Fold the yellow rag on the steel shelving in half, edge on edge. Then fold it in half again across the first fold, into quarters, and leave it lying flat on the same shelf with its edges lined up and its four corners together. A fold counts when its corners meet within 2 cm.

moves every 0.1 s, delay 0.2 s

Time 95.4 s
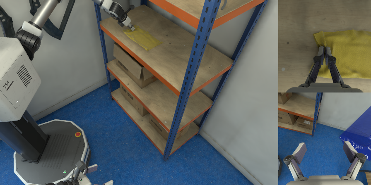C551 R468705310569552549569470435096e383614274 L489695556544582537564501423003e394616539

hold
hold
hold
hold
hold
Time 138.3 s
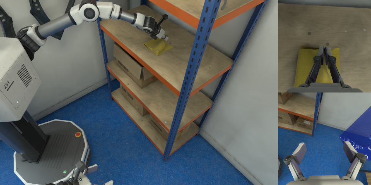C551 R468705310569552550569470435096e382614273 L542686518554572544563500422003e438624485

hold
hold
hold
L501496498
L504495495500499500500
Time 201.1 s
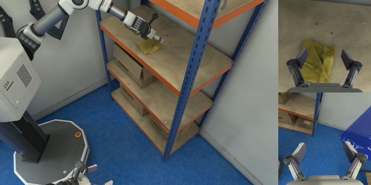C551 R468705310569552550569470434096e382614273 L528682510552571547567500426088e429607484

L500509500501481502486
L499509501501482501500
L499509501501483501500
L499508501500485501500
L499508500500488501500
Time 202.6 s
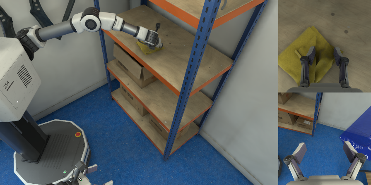C551 R468705310569552550569470434096e382614273 L530696510523571566593505463051e442630473

L501501501
L499499501
L498489501
L497479502500501499510
L489470508500504498500
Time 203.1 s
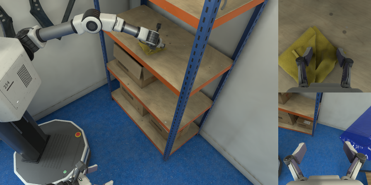C551 R468705310569552550569470435096e382614273 L531696510524572566593503463065e443632473

L479469514499507497517
L476474516499509498500
L479482514499508499500
L488492509
hold
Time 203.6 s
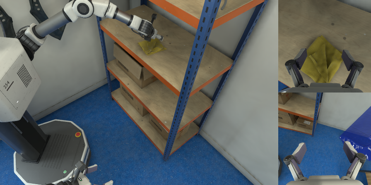C551 R468705310569552550569470435096e382614273 L524683515533571562589500454091e435615479

hold
hold
L498498500
hold
hold
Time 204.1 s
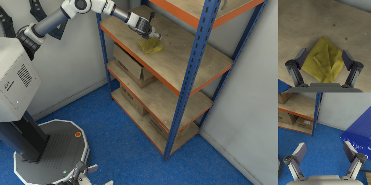C551 R468705310569552550569470435096e382614273 L523682516534571561588500452091e432611481

L498499500
hold
hold
hold
L509501495499503500500
L520502488499505500500
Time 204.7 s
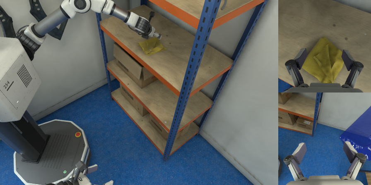C551 R468705310569552550569470435096e382614273 L522682516534571561588500452091e431610481

L527503484499505500500
L526503485500505500500
L516501491
L505500497
hold
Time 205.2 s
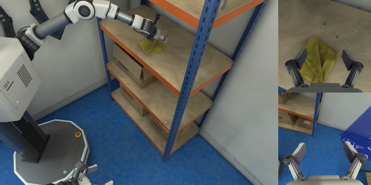C551 R468705310569552549569470434096e382614273 L532683511537572559584500446091e436618477

hold
hold
hold
hold
L499500501
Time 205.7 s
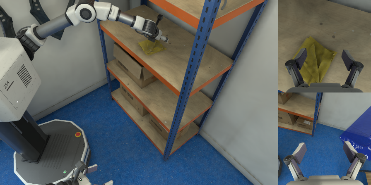C551 R468705310569552550569470434096e382614273 L534683510538572558584500445091e437619476

L499500501
hold
L499500501
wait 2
L506503499500498500460
L512507497499497500460
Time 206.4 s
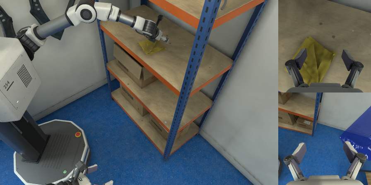C551 R468705310569552550569470435096e382614273 L534684510538572558584500445091e438620476

L509515498499497500460
L502520500500499500468
L497520501
L496517501
L496513501
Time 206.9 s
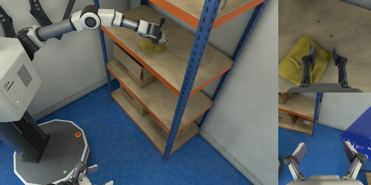C551 R468705310569552549569470435096e382614273 L538689509535573559586500448043e441629474

L497509501
L497505502
L496504502500500499500
L496503502
L497503501
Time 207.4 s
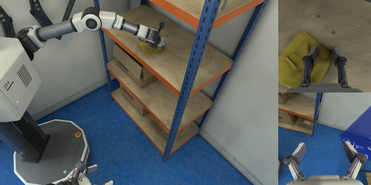C551 R468705310569552550569470434096e382614273 L537695509536572559585500448043e442630475

hold
hold
hold
L498502501499500500504
L499502501
hold
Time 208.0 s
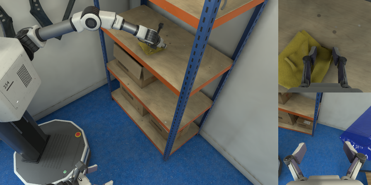C551 R468705310569552550569470434096e382614273 L536696509537572559585499448044e442630475

L500502500
L501502500500500500504
L501502500
L501502500500500500504
hold
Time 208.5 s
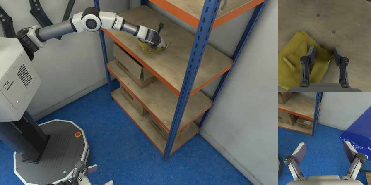C551 R468705310569552550569470434096e382614273 L537696509537572559585499448052e442631475

hold
hold
L499499501499500500500
L499496501
L499489501
L497482501500500500531
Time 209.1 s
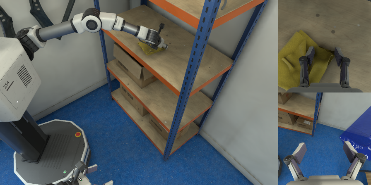C551 R468705310569552550569470435096e382614273 L537696509536572559585500448056e442632474

L488471506
L480466510
L483475509
L491489505
hold
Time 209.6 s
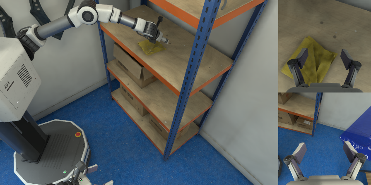C551 R468705310569552550569470435096e382614273 L533685511537572559585500448087e439622476

hold
hold
L477496508500492500490
L458494516501486500483
L454495518501485500500
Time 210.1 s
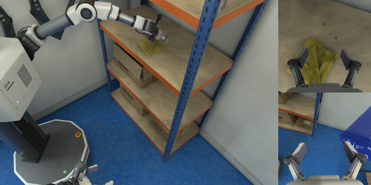C551 R468705310569552550569470435096e382614273 L532684512536572559586500448087e437620477

L462499514500487500493
L468503512500488500500
L472504511500490501500
L481502508500494501500
hold
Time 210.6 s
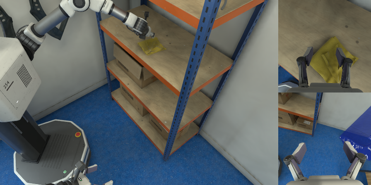C551 R468705310569552550569470435096e382614273 L513684519522572566595499469063e431609482

L497499501500499500500
hold
hold
L506502499500494499488
L512504496500488498477
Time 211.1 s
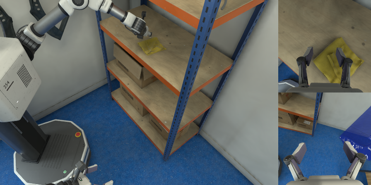C551 R468705310569552550569470435096e382614273 L510684520519572567596500473063e429607484

L516506494499485498500
L515506494499485498481
L506507497500486497500
L498507500500486496493
L493507502500487496500
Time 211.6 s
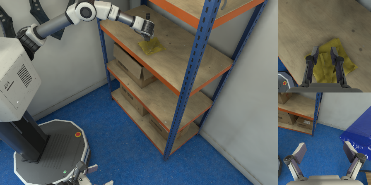C551 R468705310569552549569470434096e383614273 L516686518506572569600497493033e437619478

L492509502500487496500
L495511501
L497512501501497499500
L498511500
L498509500
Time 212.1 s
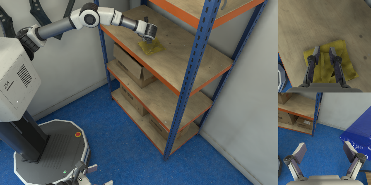C551 R468705310569552549569470434096e382614273 L515691518498572569599492512026e440627477

L498504501
L498501501
hold
hold
hold
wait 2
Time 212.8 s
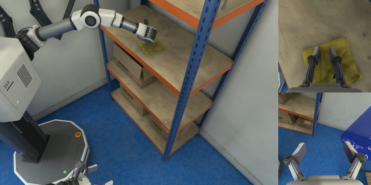C551 R468705310569552550569470435096e382614273 L514694518497571570599492512026e441628477

L498498501
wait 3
L497500500500499500492
L496501500
L496500500
L496499500500500500493
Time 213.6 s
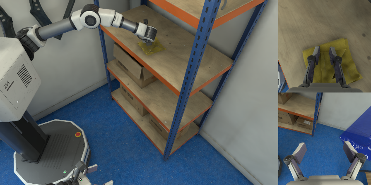C551 R468705310569552550569470435096e382614273 L514694518497571570599492512025e441628477

L496499500
L496500500499500500496
L496499500
hold
hold
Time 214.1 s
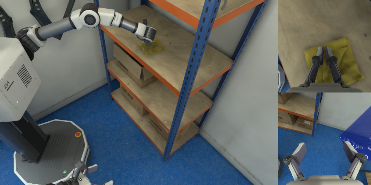C551 R468705310569552550569470435096e382614273 L513694518497572570599492513006e440627477

hold
L498499501500500500495
hold
hold
hold
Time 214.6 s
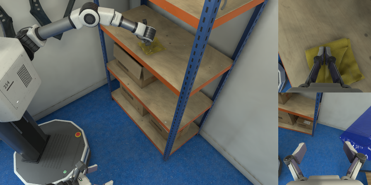C551 R468705310569552550569470434096e382614273 L512694518497572569599492513001e440626477

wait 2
L499497500500501500500
L501491500500503501500
L504486499500506502500
L507483498500508504500
L507486498500507504500
L504492500500504502500
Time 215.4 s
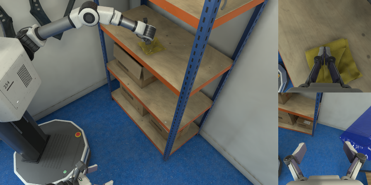C551 R468705310569552550569470435096e382614273 L513691518499572570599493509001e439624477

hold
hold
hold
L505496498500507501500
L512492496500514502500
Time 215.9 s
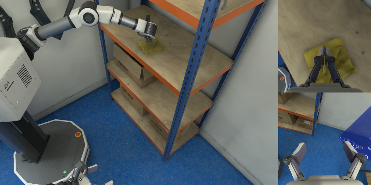C551 R468705310569552550569470435096e382614273 L516688517501572570600497502001e440624476

L516491495500519502500
L516492495500520502500
L516494494500520501500
L517495494500520500500
L518498494500520500500
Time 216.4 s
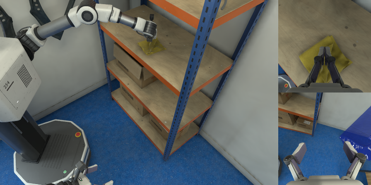C551 R468705310569552550569470435096e382614273 L522685515514572568598500480001e438622476

L518501494500520499500
L517505494500521499500
L515507494500520500500
L514509494499519500500
L514510495499518499500
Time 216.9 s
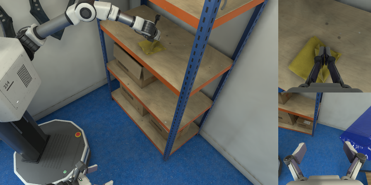C551 R468705310569552550569470435096e382614273 L531685512536572560585501448000e437619477

L512511496499516499500
L509511497500514500500
L507510497500511500500
L506508498500509500500
L503504499
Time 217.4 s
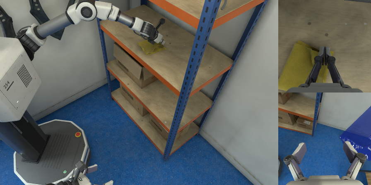C551 R468705310569552550569470435096e382614273 L538690509551572547567501426000e437620480

hold
hold
hold
L500501499498501498500
L502503497496502497500
L502504497495503496500
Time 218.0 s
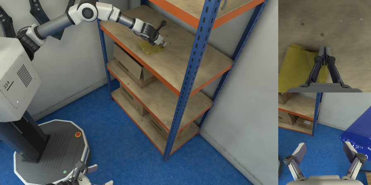C551 R468705310569552550569470435096e382614273 L540692509555572542561501421000e438622481

L501503498495503496500
L500501499496502497500
L499500500496501498500
L500499498496500498500
L501499497497500498512
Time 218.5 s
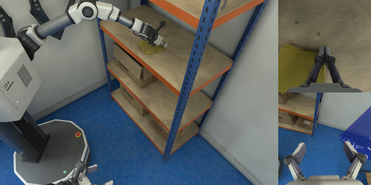C551 R468705310569552550569470435096e382614273 L542694507560572535557492419000e437621484

L501499496498500498500
L501499496499500499516
L501499496
L501499496500500500510
L500499497
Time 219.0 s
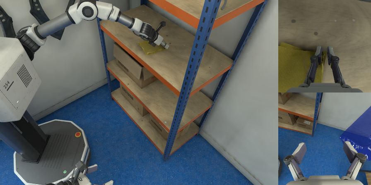C551 R468705310569552549569470435096e382614273 L543694506562571532557486419020e437622484

hold
hold
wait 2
L499497501501500500503
L499493500502500501516
L498488500504500503500
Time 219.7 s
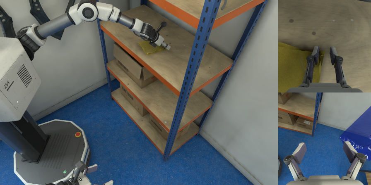C551 R468705310569552550569470435096e382614273 L544694505562571532557487419030e438622483

L495484500506499505527
L490482503507496505500
L486482506507493504500
L488488505504494502500
L494495503
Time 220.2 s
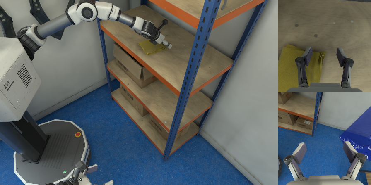C551 R468705310569552549569470435096e382614273 L543688505557572539559496419070e437620480

hold
hold
hold
L496502506497496498490
L493505511494493495480
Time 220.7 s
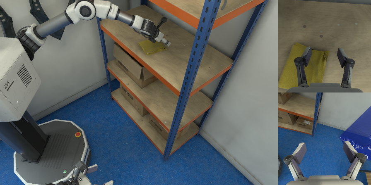C551 R468705310569552550569470435096e382614273 L540685506554572544563500423070e436618479

L492508515493491493500
L492508514493491493490
L493512511492494493500
L494514507492497492500
L496514503494500494500
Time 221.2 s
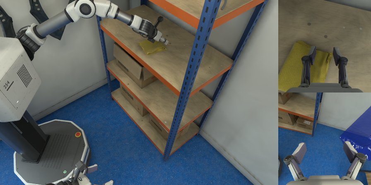C551 R468705310569552550569470435096e382614273 L538688511555571544571488430045e435618483

L497511501496500496500
L498507500
L498504500500500500500
L499502499503500503500
L501503498506500506503
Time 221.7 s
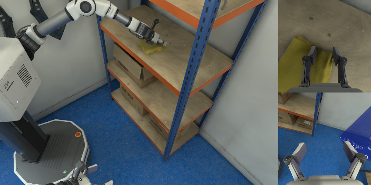C551 R468705310569552549569470435096e382614273 L537694513560570539571476434045e435618487

L502503498507500508500
L502503498507500508505
L501503498507500507500
L501502498506500506503
L500502499504500504500
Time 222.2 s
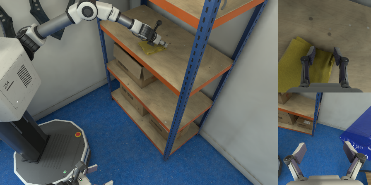C551 R468705310569552549569470434096e383614273 L538695512553572545573489432052e437622483

hold
L498501500501500502500
L498502500502500502500
L499502500
hold
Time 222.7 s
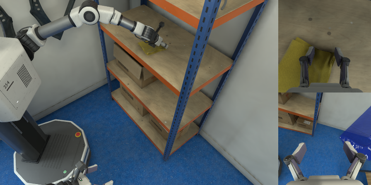C551 R468705310569552550569470435096e382614273 L538696511548572550573498432055e439625480

L499498501499500500500
L498495501498500499500
L499489501499500499500
L499483500500500500515
L499476493501504501500
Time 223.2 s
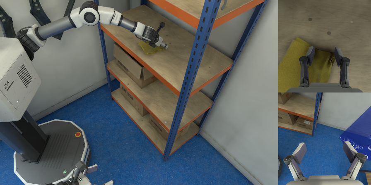C551 R468705310569552550569470434096e382614273 L539696511548572550573500432055e439625480

L499473488500507501500
L499481490500506500500
hold
L499500500
L499500501
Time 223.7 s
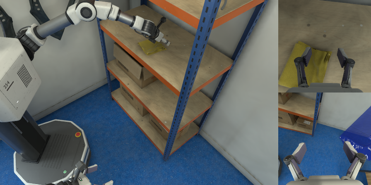C551 R468705310569552550569470435096e382614273 L539685507550572547568500427070e437619479

hold
hold
hold
hold
hold
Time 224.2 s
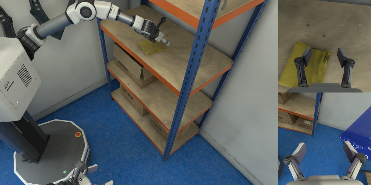C551 R468705310569552550569470435096e382614273 L539686507551572547568500427070e437619479

L487499495500500500510
L476498490500500500521
L469495487
L471496487500499500500
L481498492500499500500
